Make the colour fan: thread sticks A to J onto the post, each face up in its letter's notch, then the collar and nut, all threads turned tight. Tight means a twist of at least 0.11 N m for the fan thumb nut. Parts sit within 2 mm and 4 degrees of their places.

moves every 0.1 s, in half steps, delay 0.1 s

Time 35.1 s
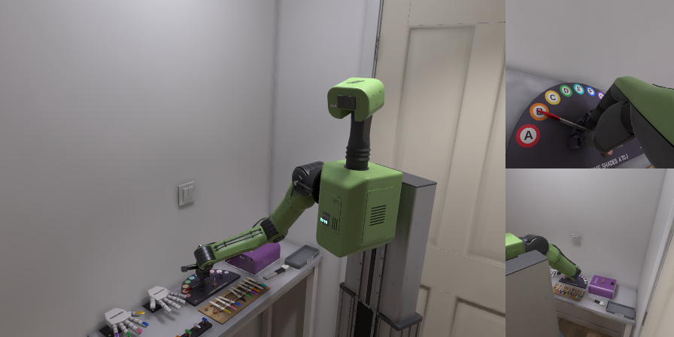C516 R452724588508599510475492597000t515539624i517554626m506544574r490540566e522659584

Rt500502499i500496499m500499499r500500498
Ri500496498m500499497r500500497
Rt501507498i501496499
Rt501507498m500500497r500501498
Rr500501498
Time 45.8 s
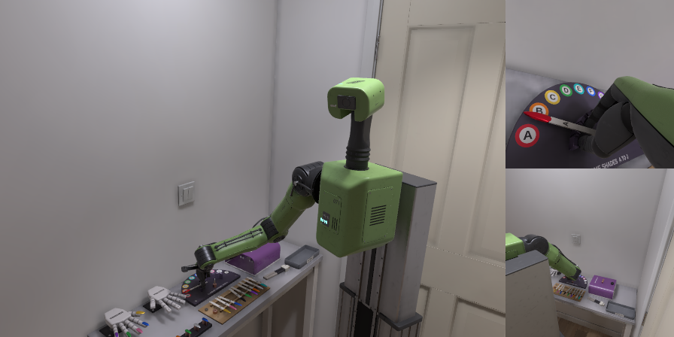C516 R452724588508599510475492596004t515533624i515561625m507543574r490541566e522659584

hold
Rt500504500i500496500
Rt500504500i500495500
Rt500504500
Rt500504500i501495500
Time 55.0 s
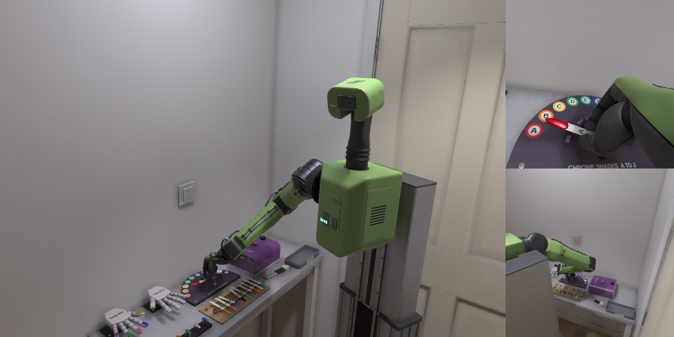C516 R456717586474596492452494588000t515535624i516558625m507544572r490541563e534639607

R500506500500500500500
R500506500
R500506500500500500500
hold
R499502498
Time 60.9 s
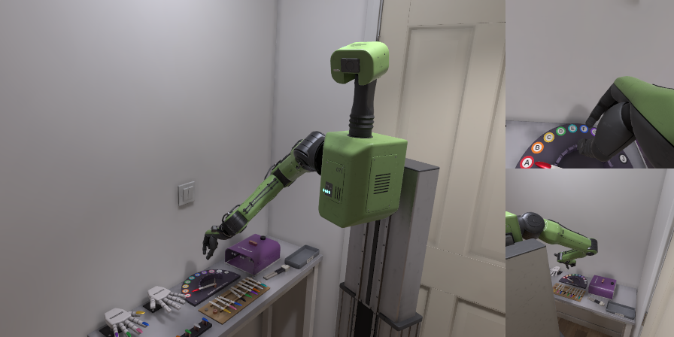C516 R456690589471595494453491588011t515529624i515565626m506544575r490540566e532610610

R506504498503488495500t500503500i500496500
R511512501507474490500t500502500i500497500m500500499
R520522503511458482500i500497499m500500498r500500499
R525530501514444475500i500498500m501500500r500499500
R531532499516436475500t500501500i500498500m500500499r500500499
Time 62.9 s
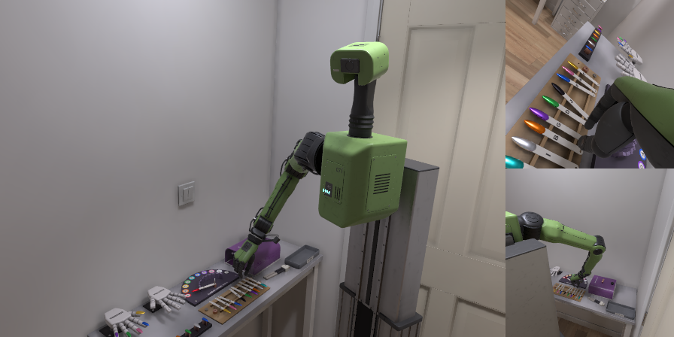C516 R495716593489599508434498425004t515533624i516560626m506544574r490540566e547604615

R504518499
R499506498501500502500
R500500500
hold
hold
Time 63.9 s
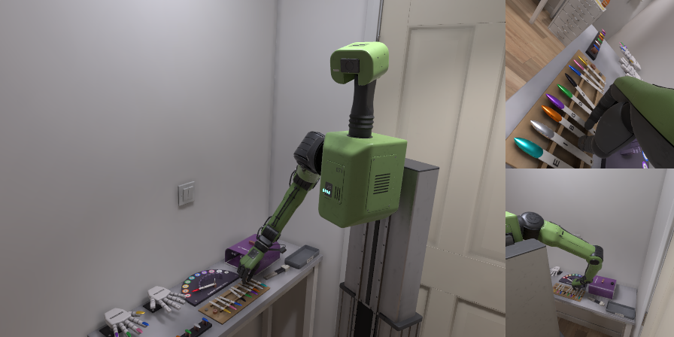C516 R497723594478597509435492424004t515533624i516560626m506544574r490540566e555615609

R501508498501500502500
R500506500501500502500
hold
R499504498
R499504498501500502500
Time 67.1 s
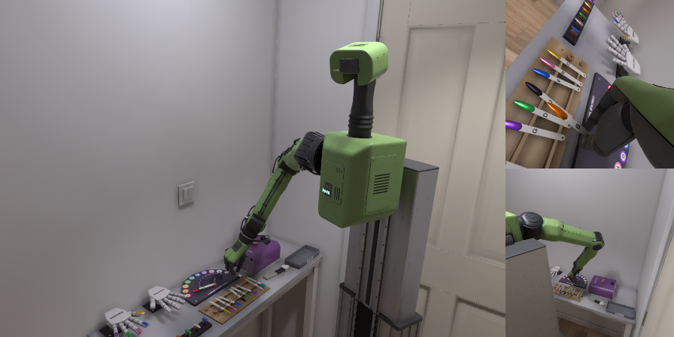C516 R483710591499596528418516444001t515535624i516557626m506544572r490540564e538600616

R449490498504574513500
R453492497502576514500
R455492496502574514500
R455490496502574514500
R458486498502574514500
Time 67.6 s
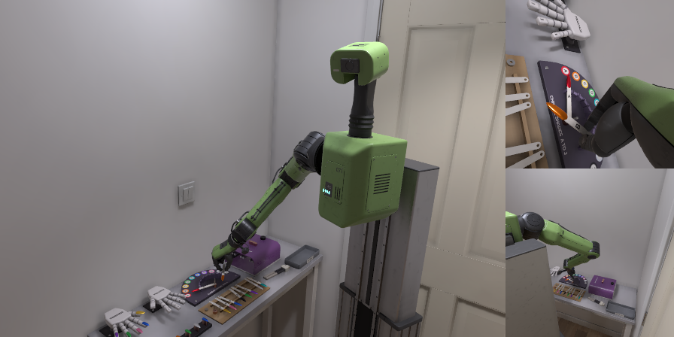C516 R470707591510595528401505515001t515535624i516557626m506544572r490540564e540618607

R460480499501574512500
R463478500501574512500
R466476499501574512500
R468474499501574512500
R472472498503572512500
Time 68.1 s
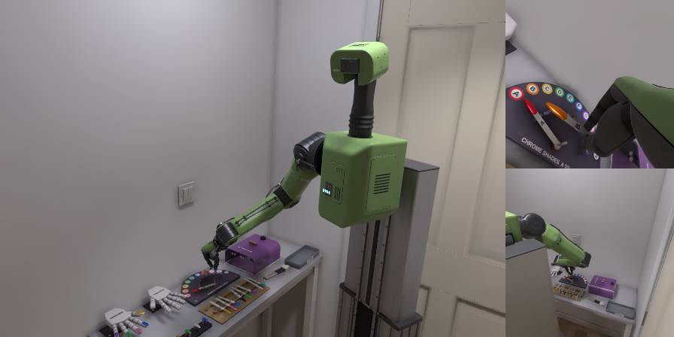C516 R461703590515597521428496569001t515535624i516557626m506544572r490540564e533630596

R476474497503566510500
R482478497504550507500
R489486499503532503500
R496492501502516501500
hold
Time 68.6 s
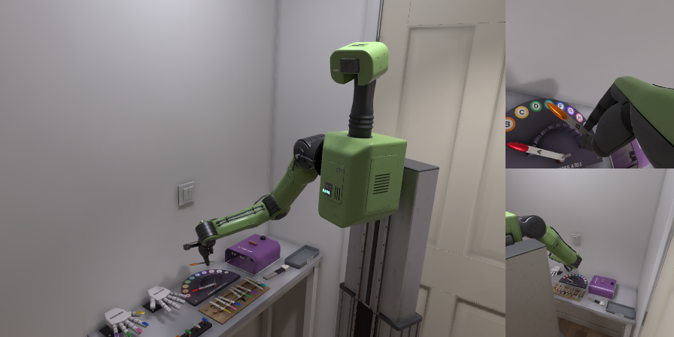C516 R456698588516598515473490596001t515535624i516557626m506544572r490540564e522636585

hold
hold
hold
R500510500e500510500
R500526500e500526500
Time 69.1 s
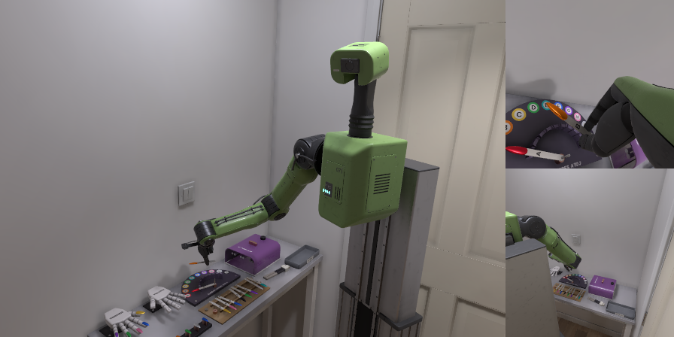C516 R456697588516598515474490596001t515535624i516557626m506544572r490540564e522636585

R500542500e500542500
R499552498e499548498
R499556498e501550496
R499554498e501548496
R499546498e500546500
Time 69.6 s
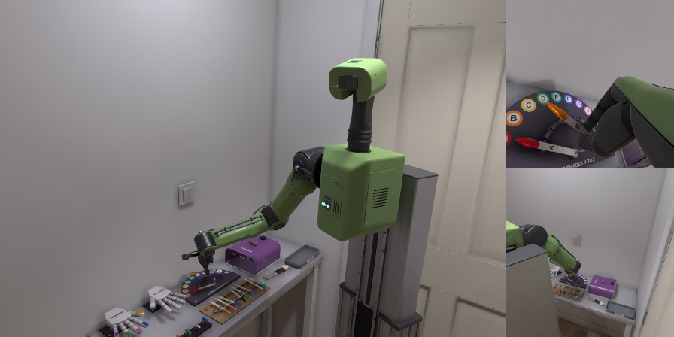C516 R456710589516598515474490596001t515535624i516557626m506544572r490540564e522646585

R499532498e499540502
R499514498
hold
hold
hold
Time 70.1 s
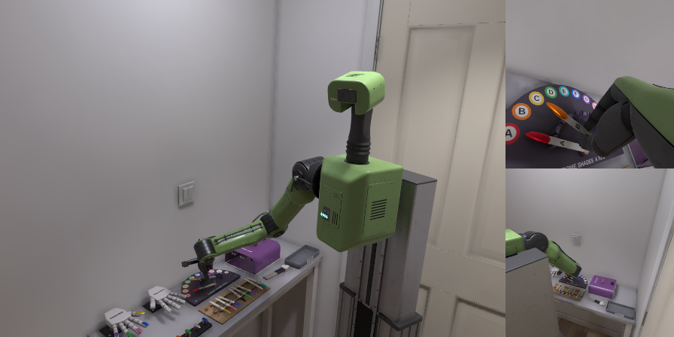C516 R455715588516598515474490596001t515535624i516557626m506544572r490540564e522654585

hold
R501506502500500500500
R503512503
R502512501498500501500
R502508499
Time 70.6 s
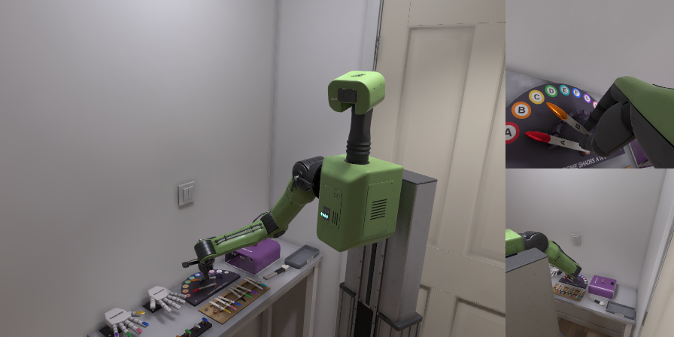C516 R456717589516598515474490596001t515535624i516557626m506544572r490540564e522654585

R500506500
R500506500
R500506500
R499504498
R499502498500500500500
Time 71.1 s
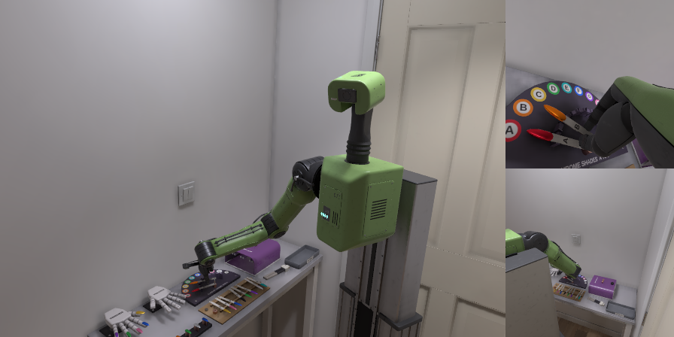C516 R456718589516598514474491596001t515535624i516557626m506544572r490540564e522655584

hold
hold
R501500502
hold
hold
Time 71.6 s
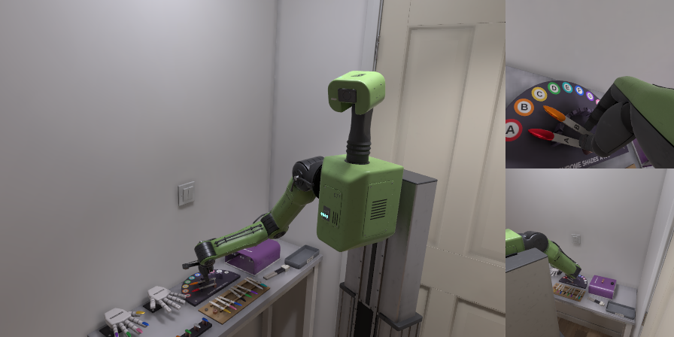C516 R456719589516598514474491596001t515535624i516557626m506544572r490540564e522655584

hold
hold
R499500498
hold
hold
hold
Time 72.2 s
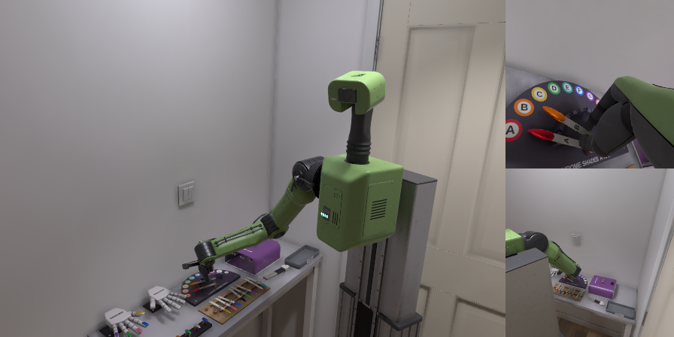C516 R456719589516598514474491596001t515535624i516557626m506544572r490540564e522655584

R501500502
hold
R499498502
R498498501
R498500499
R501500496
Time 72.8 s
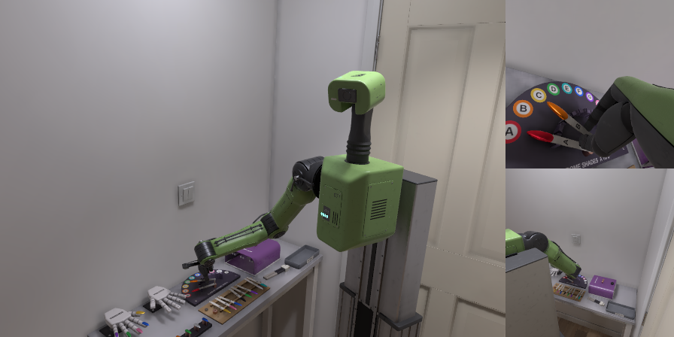C516 R456718589516598514474491596001t515535624i516557626m506544572r490540564e522655584

hold
R503500497
R502500501
hold
hold
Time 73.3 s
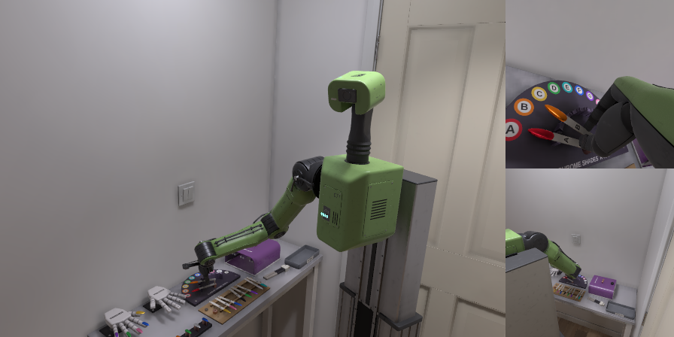C516 R456719589516598514474491596001t515535624i516557626m506544572r490540564e522655584

R498500501
hold
hold
hold
R499504498
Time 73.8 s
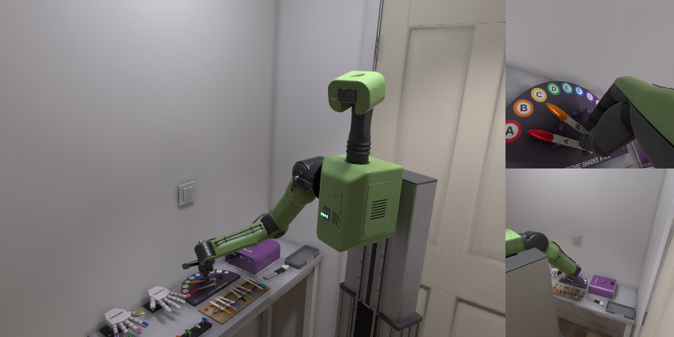C516 R456719589516598514474491596001t515535624i516557626m506544572r490540564e522655584

R499508498498500501500
R502510499
R500510500
R500510500498500499500
R500510500
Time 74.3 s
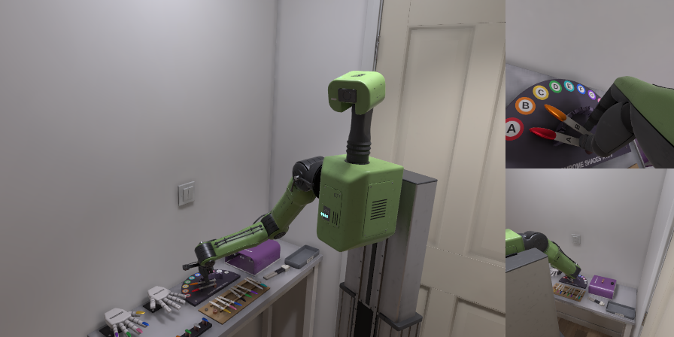C516 R456720589516598513474492596001t515535624i516557626m506544572r490540564e522655584

R500506500
hold
hold
Rt501501500i500498499
Ri500499500
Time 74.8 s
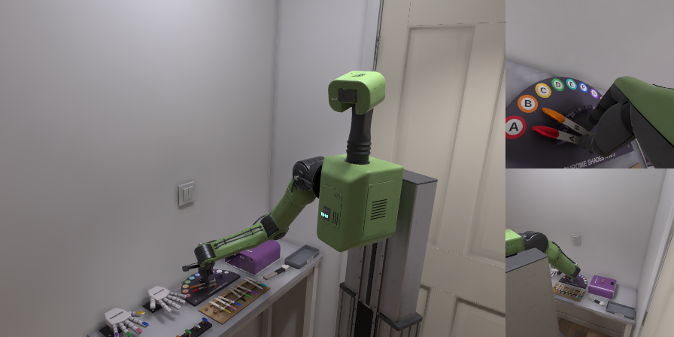C516 R456722589517598512474493596000t515535624i516557626m506544572r490540564e522655583

Rt500499500i500501500
Rt500497500i500502500
Rt500496500i500503500
Rt500495500i499505500
Ri499506500m500500501r500500501
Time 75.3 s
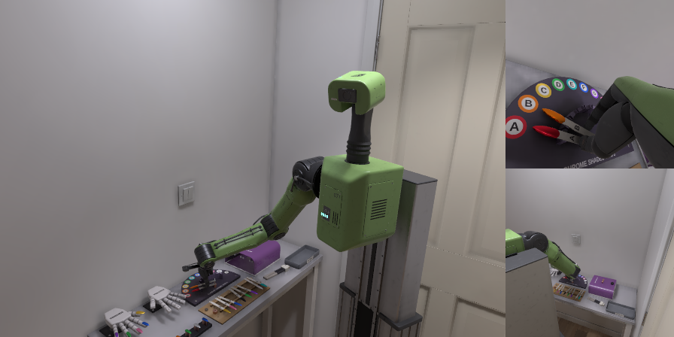C516 R456722589517598512474493596004t514533624i516559626m506544572r490540564e522656583

Rm500500502
Rt501498501r500500502
hold
R500498500m500500501
R500494500
R500488500502500499500
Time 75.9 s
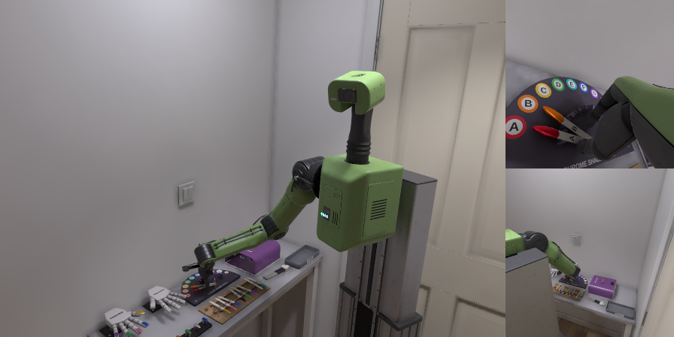C516 R456722589517598512474493596011t515528625i515565626m506544574r490540566e522655583

R502482499
R501476498504500501500
R499472498504500501500
R500470500504500501500
R500476500
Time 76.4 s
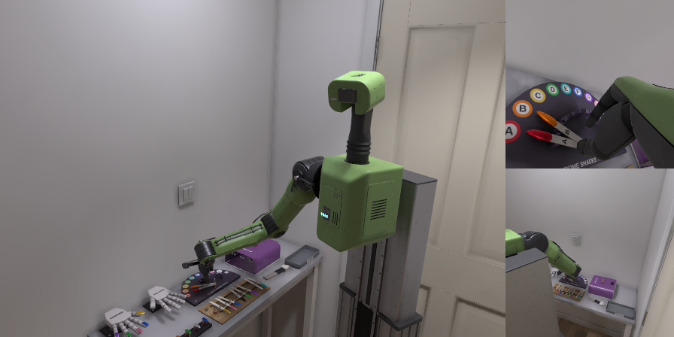C516 R456717589516598515474490596012t515528625i515565626m506544574r490540566e522654585

R500482500502500499500
R500490500502500499500
hold
hold
R500492494499488498500t500505500i501496500
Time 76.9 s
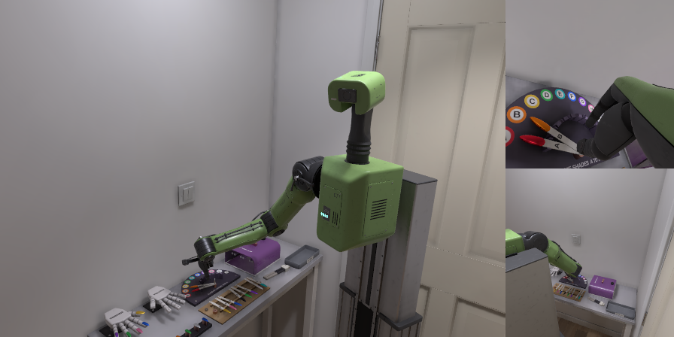C516 R456713589516597517474488596012t515528625i515565626m506544574r490540566e521653586

R500484487499472496500t500504499i500497499m500500499r500500499
R502482479498452492500t500504500i500496500m500499500r501500500
R504486470497438490500t500503499i500497499m500500499r500500499
R505492465497430490500t500501500i500499500m500500501r500500501
R506500463497428490500
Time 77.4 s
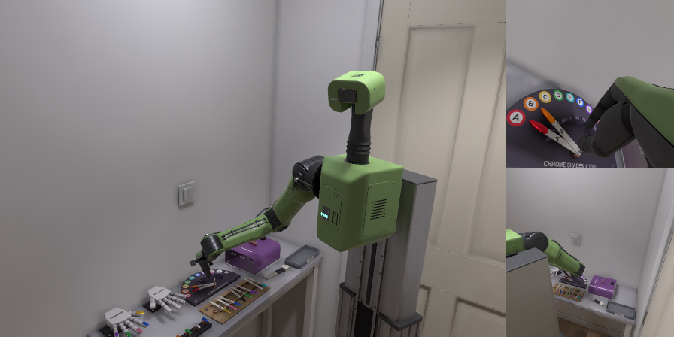C516 R456709584514597521440492579004t515533624i516560625m506544574r490540565e527649593

R510504462499428490500
R511504459501428489500
R513504459502428491500
R517502460502428493500
R520502461505430494500
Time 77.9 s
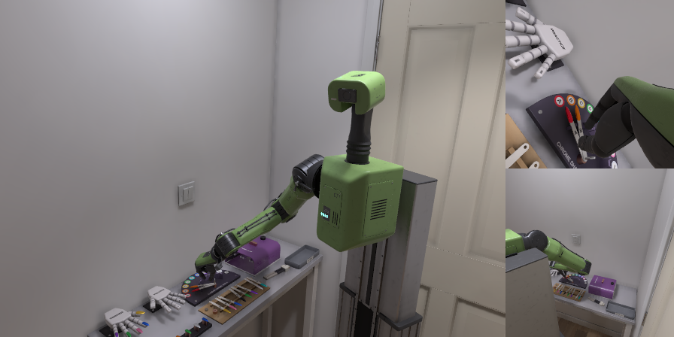C516 R458710576507595529405498532004t515533624i516560625m506544575r490540566e533643600

R521502458505430494500
R524504460505428496500
R526508461506428498500
R529516463504428501500
R532524466501430504500
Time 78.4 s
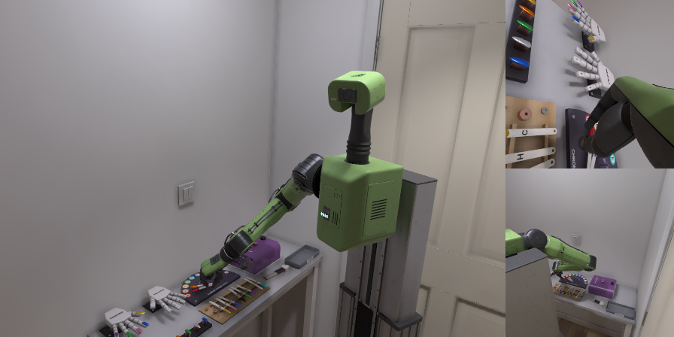C516 R463710565490594534406502467004t515533624i516560625m506544575r490540566e537635608

R532536474498436507500
R528542481495446510500
R520536490493466510500
R509524495494482508500
R504514499
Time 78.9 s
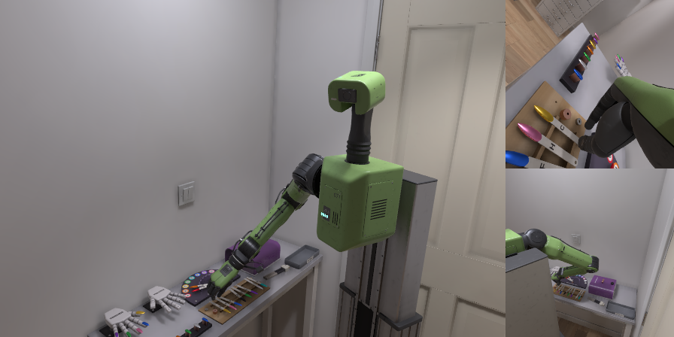C516 R469719559468592521435495424004t515533624i516560625m506544575r490540566e545635608

hold
hold
hold
R498506501499500502500
R498516501
R499520498499500504500
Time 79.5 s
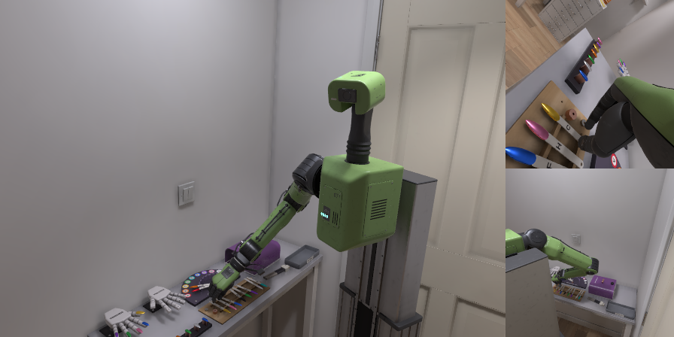C516 R469722559466592519437493423004t515533624i516560625m506544575r490540566e546637607

R501518498
R500514500
R500512500
R500508500501500502500
R500504500
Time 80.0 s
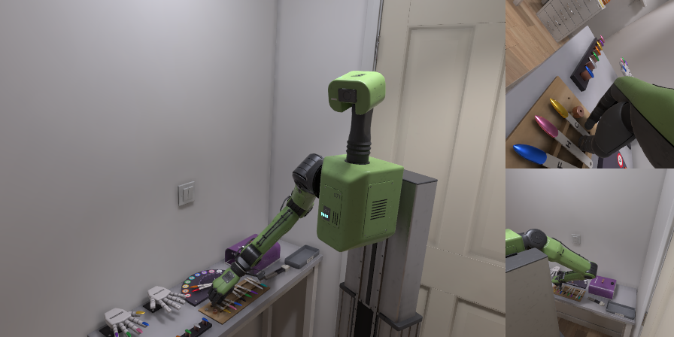C516 R469726558464591519437491423004t515533624i516560625m506544575r490540566e549641604

hold
hold
Rt500505500i501496500
hold
Rt500505500i501496500
Rt500502499i500498499m500500499r500500499
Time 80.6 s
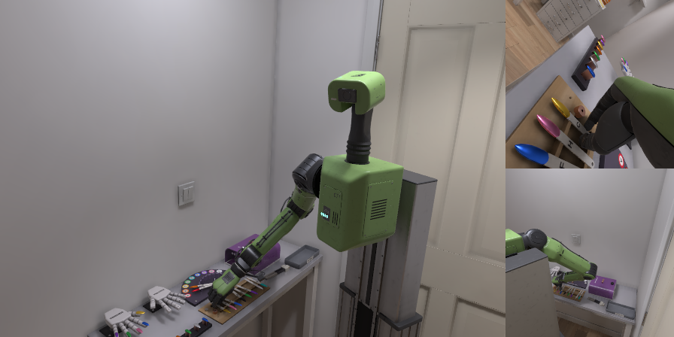C516 R469726558464591519437491423000t515536625i516558626m506544575r490540566e549641604

Rm500500498r500500498
hold
Rm500500498r500500498
hold
R500502500
R500506500
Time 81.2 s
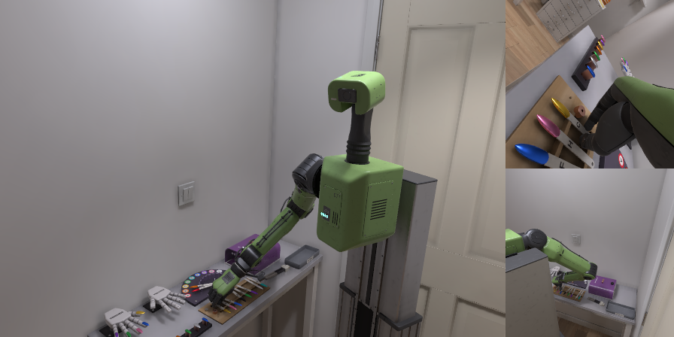C516 R469726559464591519437491423000t515536624i516558625m507544572r490540564e549641604

R500506500
R500504500
hold
hold
R498482501499502496500
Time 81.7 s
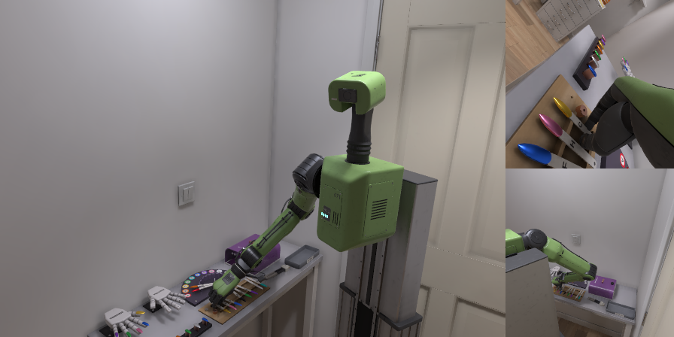C516 R469727558463591519437491423000t515536624i516558625m507544572r490540564e550642603

R496462501500506492500
R486446502502522487500
R478442509504542484500
R470448517502560487500
R466458527502572491500
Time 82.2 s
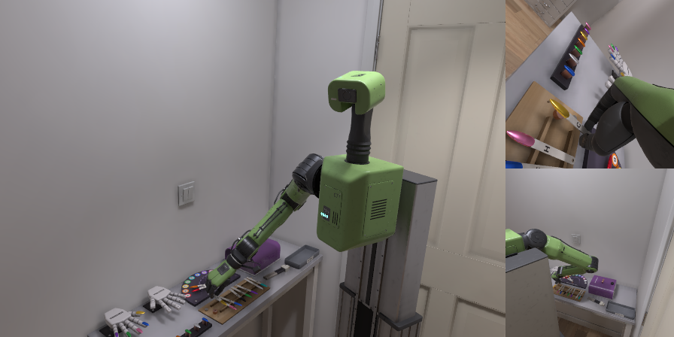C516 R466716560478594527421499438000t515536624i516558625m507544572r490540564e542635608

R466470535501576496500
R468480541504576499500
R469490544504576499500
R472496548504576499500
R475500549504576499500
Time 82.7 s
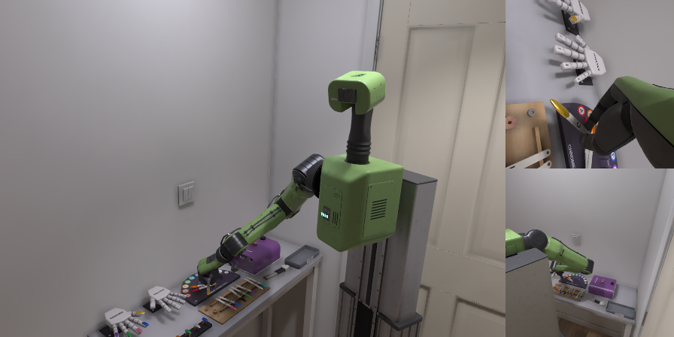C516 R459710570502594535400502502000t515536624i516558625m507544572r490540564e536641603

R477502548502574501500
R476504547502574501500
R478504546503574503500
R482502545504574505500
R486498544506576507500
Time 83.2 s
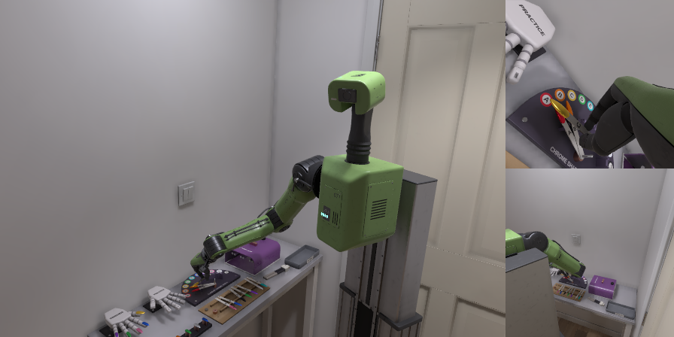C516 R454712583524593526428499570000t515536624i516558625m507544572r490540564e524652589

R493496542509574508500
R500496537509572508500
R511502530510572507500
R516510520511568503500
R514518511507550502500
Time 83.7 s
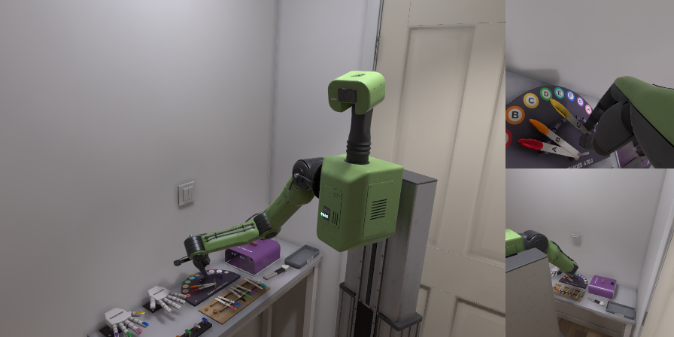C516 R454712590531594515481490598000t515536624i516558625m507544572r490540564e515654581

R507520502502528501500
R504514501500512500500
R502506499500504500500
hold
hold
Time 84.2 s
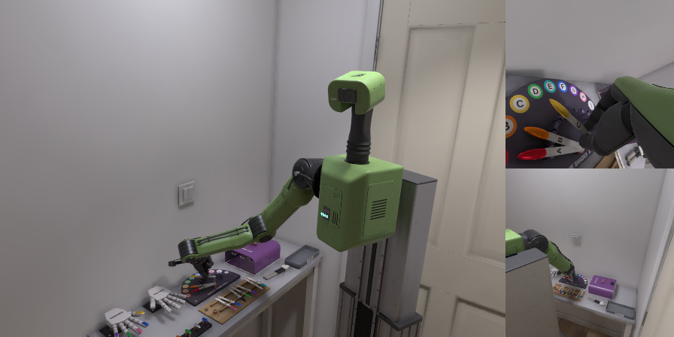C516 R455716591534594511500488599000t515536624i516558625m507544572r490540564e510655575

R500504500500502500500
R500506500
R500508500
R500506500
R502506499500502500500
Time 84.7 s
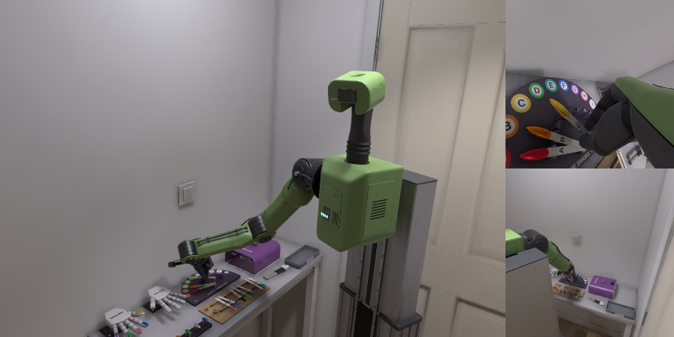C516 R455717591534594510501489599000t515536624i516558625m507544572r490540564e509655575

R500506500
R499506498498500501500
R499504498
R500502500
hold
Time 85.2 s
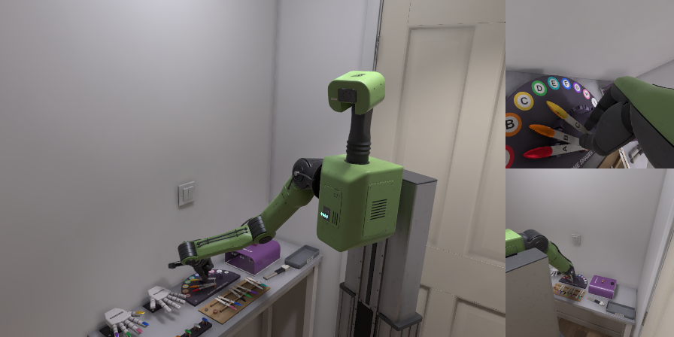C516 R455718591534594509502489599000t515536624i516558625m507544572r490540564e509655574

R500500500
hold
hold
hold
R500498500
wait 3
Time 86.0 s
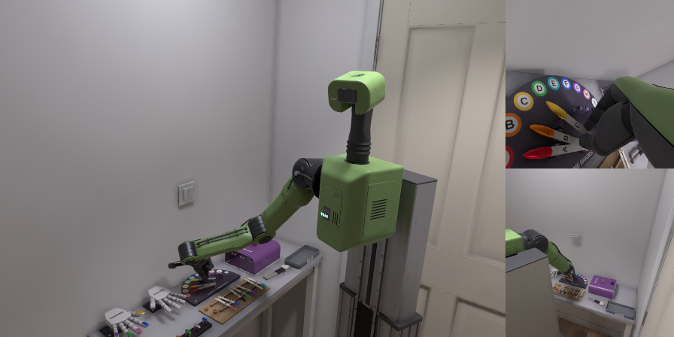C516 R455718591534594509502489599000t515536624i516558625m507544572r490540564e509655574

R502500499
hold
R502500501500500500500
R501500502
R499500502
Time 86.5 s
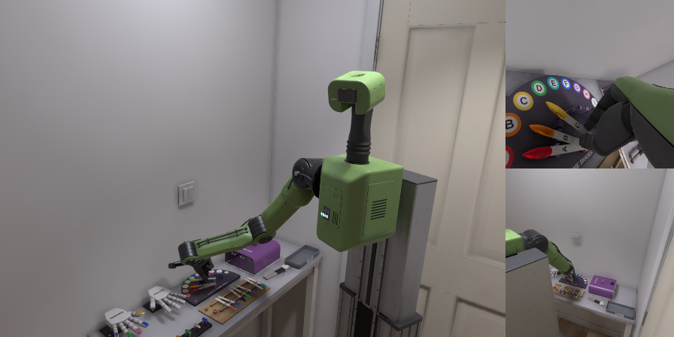C516 R456719591534594510502489599000t515536624i516558625m507544572r490540564e509655574

R496500499
hold
R501500498
hold
hold
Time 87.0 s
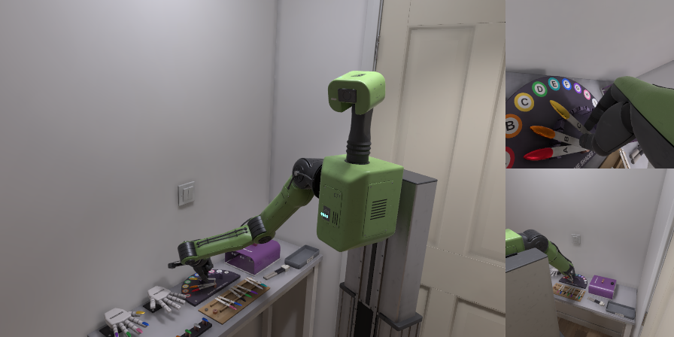C516 R455719591534594509502489599000t515536624i516558625m507544572r490540564e509655574

hold
hold
R500502500
R500506500
R500510500498500501500
R502510499
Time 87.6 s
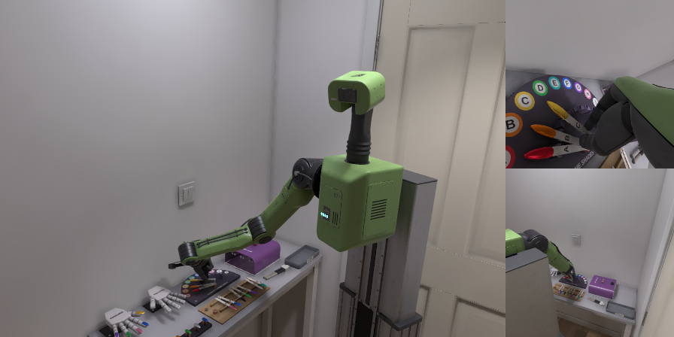C516 R455719591534594509502490599000t515536624i516558625m507544572r490540564e509655574

R502510499
R500508500
hold
R499502498
hold
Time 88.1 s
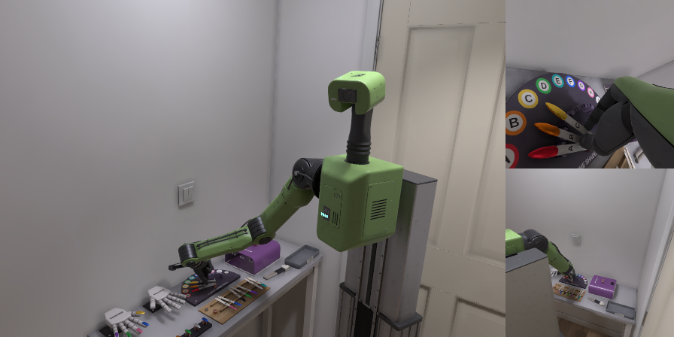C516 R455721591533594508502491600000t515536624i516558625m507544572r490540564e509656573

hold
hold
Rt501501500i500499500
Rt500501500i500499500
Rt500499500i500501500
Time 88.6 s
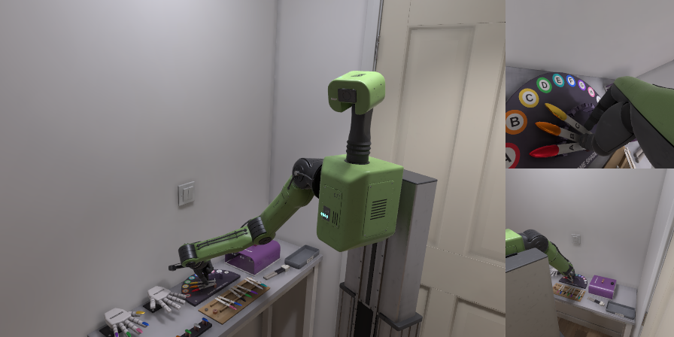C516 R455722591533594508502491600001t515536624i516559625m507544572r490540564e509656573

Rt500498500i500502500
Rt500496500i500504500
Rt500494500i499505500
Rm500500501r500500501
Rm500500502r500500502
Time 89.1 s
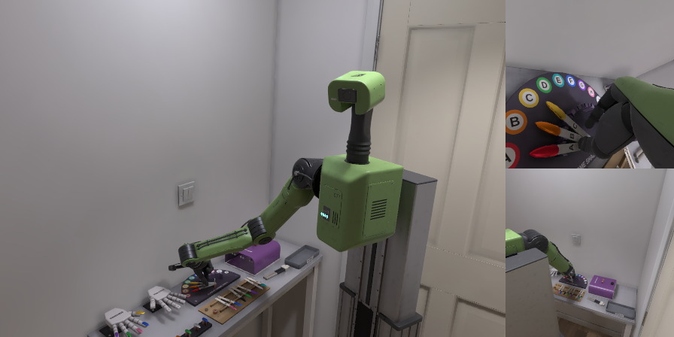C516 R455722591533594508502491600008t514531624i515563625m507544572r490540564e509656573

Ri500502500
R500500500i500501500
R500498500
R500494500
R500488500
R500480500502500499500
